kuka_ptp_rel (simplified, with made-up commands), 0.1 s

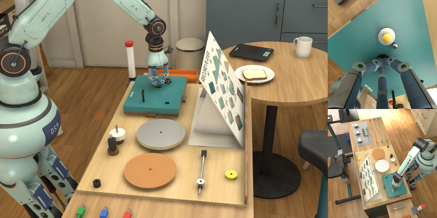R joints -29 36 97 -4 43 93, 452 259 74, 0 0 -100, 49 -87 0, 0, tips 0 -5 146, 5 3 146, -5 3 146. Torso joints 301. Base. Camera 760 -1206 869, -16 83 -53, 99 16 -5

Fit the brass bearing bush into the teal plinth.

PTP_REL {A1 -0.07, A2 -0.48, A3 -0.27, A4 0.04, A5 0.79, A6 0.00}
GRIP(47.0)
